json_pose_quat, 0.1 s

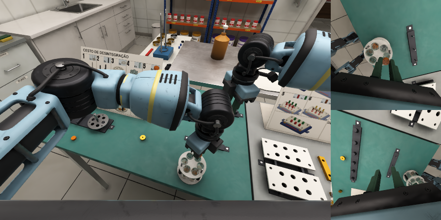R 479 -231 190, 0 -1 -100, -98 -20 0, 30. L 339 -112 122, 0 -1 -100, 66 -75 1, 19. Base. Head 0 47. Camera 120 0 562, 68 0 -73, 0 -100 0
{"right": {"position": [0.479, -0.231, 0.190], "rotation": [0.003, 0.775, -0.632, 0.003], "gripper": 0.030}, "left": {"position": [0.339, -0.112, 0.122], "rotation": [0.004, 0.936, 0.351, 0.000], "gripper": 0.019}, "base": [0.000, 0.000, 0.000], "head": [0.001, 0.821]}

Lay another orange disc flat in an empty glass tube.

{"left": {"position": [0.339, -0.112, 0.118], "gripper": 0.000}}
